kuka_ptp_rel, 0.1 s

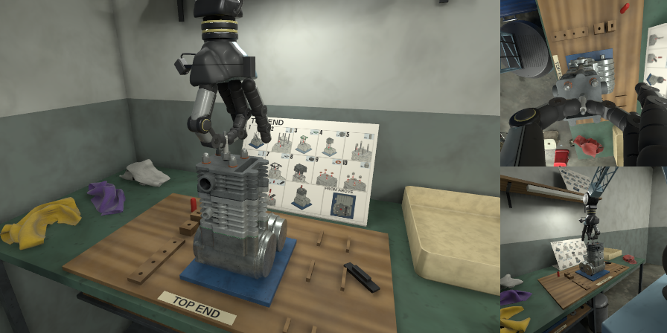R joints 27 14 17 107 -5 60 -2, 627 -122 299, 0 0 -100, 100 -9 0, 5, tips 0 -16 157, 30 98 175, 0 12 159, -30 99 175. Torso joints 456. Base. Camera 204 -407 442, 82 45 -35, 48 -88 -1

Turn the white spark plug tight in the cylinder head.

PTP_REL {A1 -1.23, A2 -0.04, A3 -1.43, A4 -0.04, A5 0.36, A6 0.03, A7 8.67}
GRIP(0.0)
SET_index({index_x 0.0, index_y -1.2, index_z 0.5})
